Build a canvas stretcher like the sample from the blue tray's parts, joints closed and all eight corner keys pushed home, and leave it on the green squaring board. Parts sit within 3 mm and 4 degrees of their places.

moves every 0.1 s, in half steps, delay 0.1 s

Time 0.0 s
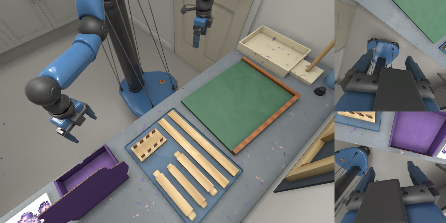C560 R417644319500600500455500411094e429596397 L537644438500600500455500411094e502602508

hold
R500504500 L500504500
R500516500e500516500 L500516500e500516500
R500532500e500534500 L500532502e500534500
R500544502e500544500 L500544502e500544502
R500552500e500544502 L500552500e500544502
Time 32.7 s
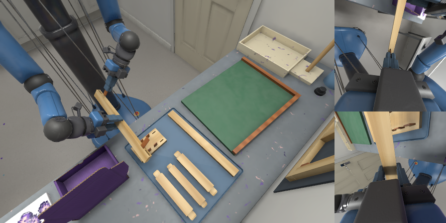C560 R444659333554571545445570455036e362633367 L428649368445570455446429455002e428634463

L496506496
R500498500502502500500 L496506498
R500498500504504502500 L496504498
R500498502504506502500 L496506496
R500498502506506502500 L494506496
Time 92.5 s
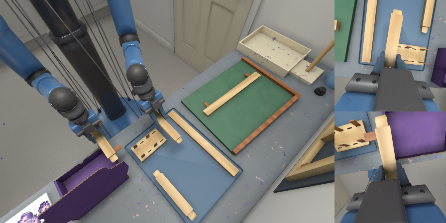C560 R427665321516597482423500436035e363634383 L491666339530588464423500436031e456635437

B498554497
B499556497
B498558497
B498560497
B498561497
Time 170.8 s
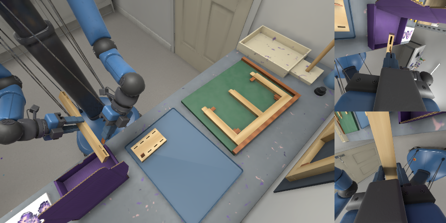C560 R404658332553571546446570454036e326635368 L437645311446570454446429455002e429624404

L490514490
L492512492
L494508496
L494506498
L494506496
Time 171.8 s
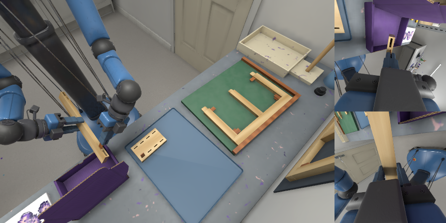C560 R403659332553571546446570454036e326635368 L434650307446571454446429454002e428624403

L494506498
R502496502496492494500
L496504498
hold
R502496502500498498500 L500500500
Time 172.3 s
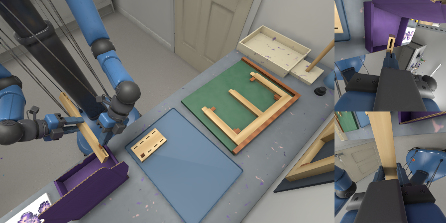C560 R403659332553571546448570452036e326635368 L433651307446570454446429455002e427624403

R500496502502500500500 L500498502
R500496502502502500500 L502498504
R500498502502502500500 L502496504
hold
R500500500500502502500
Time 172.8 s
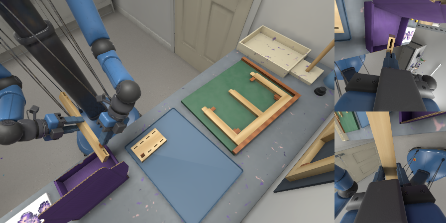C560 R404658332554570546447571453036e326635368 L434650307446570454446429455002e427624403

hold
hold
L502498500500500500520
hold
hold
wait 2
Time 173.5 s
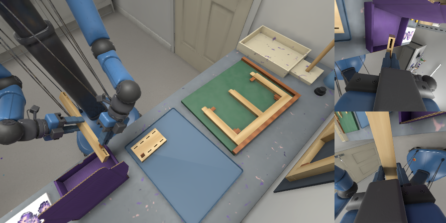C560 R404659332553571546446570453036e326635368 L434650307446571454446429455013e427624403

R498498500
hold
hold
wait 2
L510486512
L522472520500502498500
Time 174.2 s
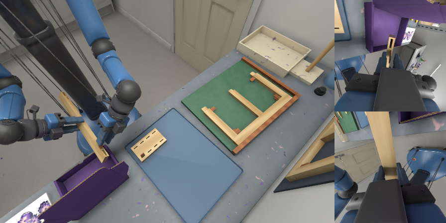C560 R403659332553571546446570454036e326635368 L435649308446571454446429454022e428624403

L536472522498516492500
R504498498 L544484519498532482500
R516498484502502500500 L542508507500546474500
R528498468 L536530496500554468500
R530498464 L532538490498556466500
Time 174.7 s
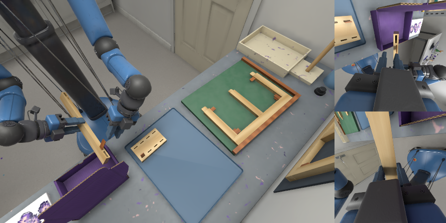C560 R407658329554571546446571455036e329635364 L445648311448580470423441477022e435617395

R526498472500502498500 L534538490498556464500
R514498486 L534536490498558464500
L534534492498558464500
L536534492498556464500
L538536490498556466500
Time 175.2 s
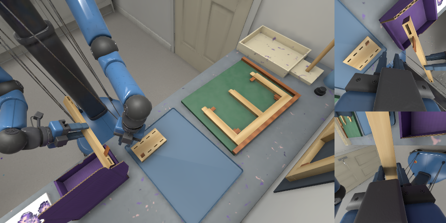C560 R410658325554570546446571455036e332634361 L455659308467594492408470526022e437607383

L538536488498558466500
L538534486498558464500
L538534486498554466500
R500498500 L532536488498548470500
L522542492498532480500
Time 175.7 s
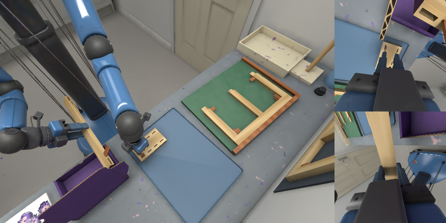C560 R410658325554570546446571455036e332634361 L464668305493600500426494567022e436602378

L510546496500514490500
L502530500500504496500
L500508500
L500500500
hold
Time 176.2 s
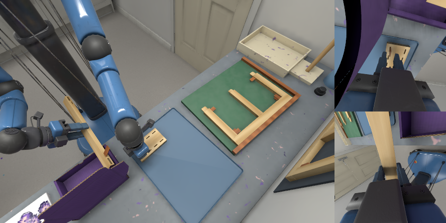C560 R410658325554570546446571455036e332634361 L466675304500600501433499575022e435600375

L500502500
L500516500
L500532500
L500536500498500498500
L500528498
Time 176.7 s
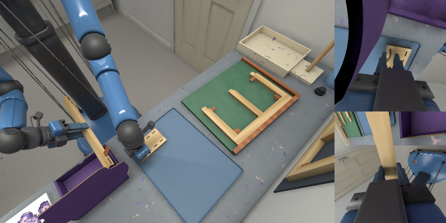C560 R410658325554570546446571455036e332634361 L466681304500600500433500574022e436598374

L500516500
L500504500500500500500
hold
hold
L500498502500500500478
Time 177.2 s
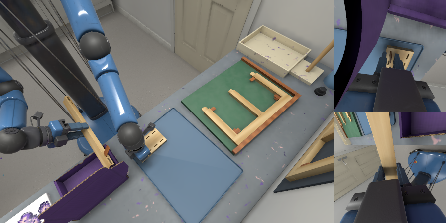C560 R410658325554570546446571455036e332634361 L466683304501600500433501575022e436595372

hold
hold
hold
hold
hold
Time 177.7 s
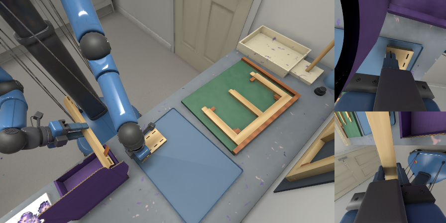C560 R410658325554570546446571455036e332634361 L467683304501600500433501575002e436596373

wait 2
L500480498
L498458498502498500500
L488440508502494504500
L480428518502490506500
L462434536502478514500
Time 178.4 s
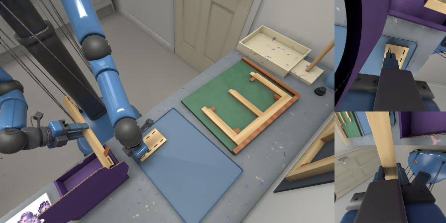C560 R410658325554570546446571455036e332634361 L464671305499600500430499572002e434604378

L435452559502462524500
L417466577502452530500
L411468581502448532500
L409468579498446532500
L411468577494444532500
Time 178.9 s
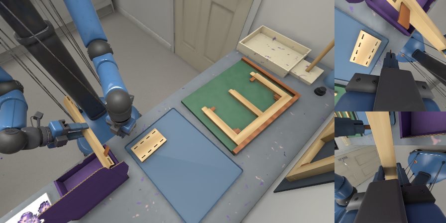C560 R410658325554570546446571455036e332634361 L446661322477597496411481541002e428618393

L411468575492444534500
L411468575496446536500
L413468577502448538500
L413466577506450538500
L413466577508452536500
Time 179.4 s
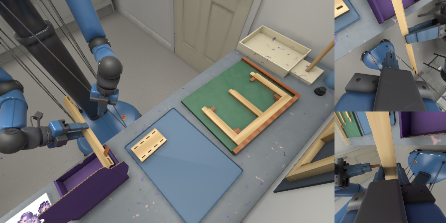C560 R410658325554570546446571455036e332634361 L423652343456586476412453495002e417632420

L413466577508452534500
L415468573506452534500
L419472567504454532500
L431488545502464524500
L448510515500478514500
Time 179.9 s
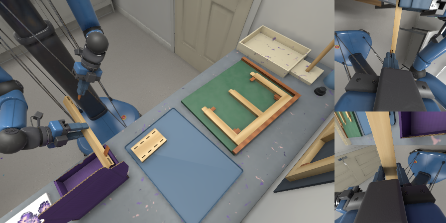C560 R410658325554570546446571455036e332634361 L400644362447574458440432458002e402635449

L468520496
L488514494500498502500
hold
hold
hold
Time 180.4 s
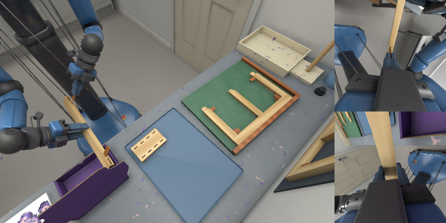C560 R410658325554570546446571455036e332634361 L395647362446571455446430454002e399633459

hold
hold
L498498500
hold
hold
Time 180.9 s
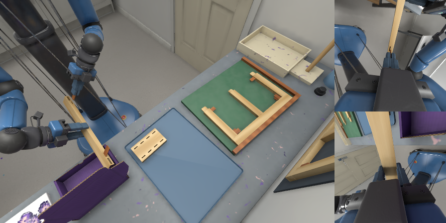C560 R410658325554570546446571455036e332634361 L395646363446571455445430454002e399633459

L500500500
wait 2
L498504498
L496510496
L494512494
L492512494
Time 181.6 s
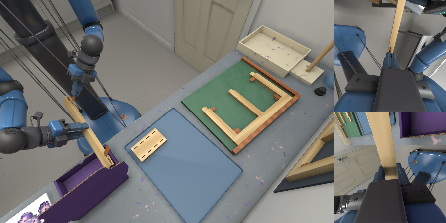C560 R410658325554570546446571455036e332634361 L394648362446571455445430454002e399633459

L494508494
L496506496
L494506496
L494506496
R500500500502502502500 L496506498
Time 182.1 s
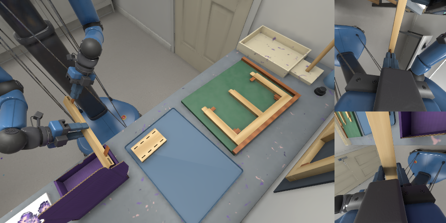C560 R410658325554570546446571455036e332634361 L392650360446571455445430454002e400633459

R500498500504504502500 L496504496
R500498502506506502500 L496506496
R500498502506508504500 L496506496
L496506496
R502496502506506504500 L496504496
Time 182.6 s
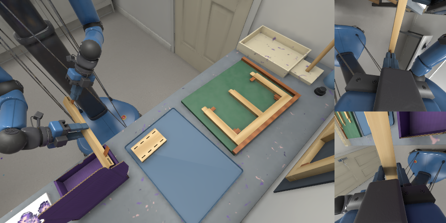C560 R410659325554571545444571456037e332634361 L392651360446571455445430454002e400633459

hold
hold
R500496504504502500500 L498502500
R500496504502500498500 L500500500
R500496502502500498500 L502498502
R500498502500498498500 L502496502
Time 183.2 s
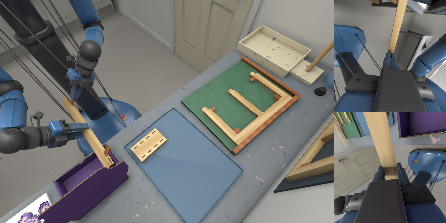C560 R410658325554571546445571456037e332634361 L391651360446571455446430454002e400633459

hold
L500500500
hold
hold
L500500500500500500520
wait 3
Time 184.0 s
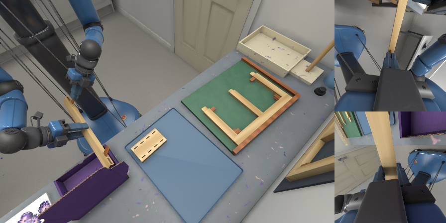C560 R410658325554570546446571455036e332634361 L392651360446571455445430454002e400633459

hold
hold
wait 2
L510484510500500500540
L528470520500498498540
L560474521500496488540
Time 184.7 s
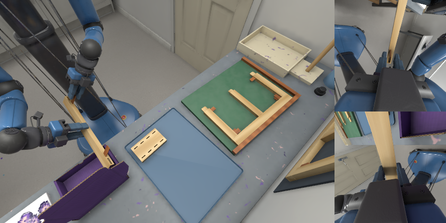C560 R410658325554570546446571455036e332634361 L393650361446571455445430454022e400633459

R498500502498500502500 L590488519502494476540
R490508504486500516500 L614512509504492464540
R478516506472500530500 L626536498503488454540
R470522508462500538500 L632544494503488450540
R464522512457500545500 L634544494503488448531
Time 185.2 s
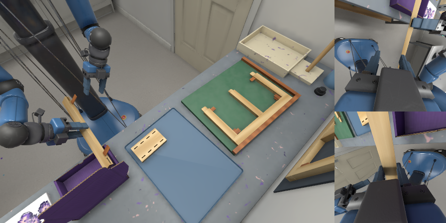C560 R407661326542584535436555447036e331634364 L421651364473584453431449448070e398634453

R464520510457500545500 L634542494503486448500
R466516508461502540500 L632542494503486448500
R472512506468502534500 L628538494503488450500
R480508502476500524500 L620534494503488452500
R490504500488500512500 L598528497503490460500
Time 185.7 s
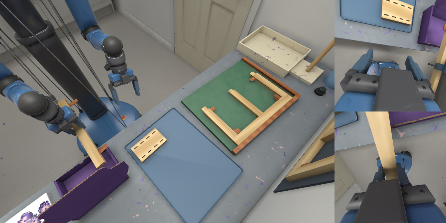C560 R399666328510599503424509436036e330635367 L453661362514588454422481440094e399634450

L570520497502494470500
L538510500502496484500
L512502500
L502498498500500498500
hold
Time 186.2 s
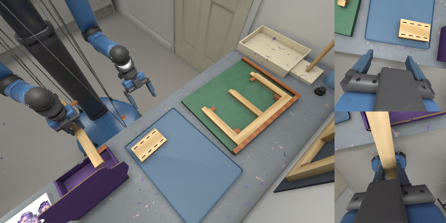C560 R397666328504600498423502436036e330635368 L469666361535583457424499436094e401635448

L500500500
B500503500
B501508499
B502515499
B503521499
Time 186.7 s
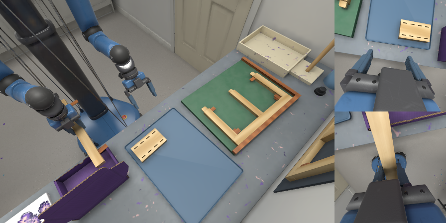C560 R399666329505600498423502436036e331635369 L471666362536583457423500436094e402635449

B504527499
B504532498
R502498502500500502500 B505537497
B506541497
B506545497
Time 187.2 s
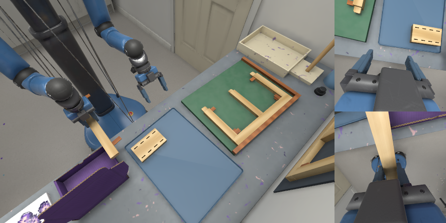C560 R413666338504600498423502437036e345635377 L485666371535583457423500436094e415635457

B506550497
B507554497
B508557497
B508560497
B509562496
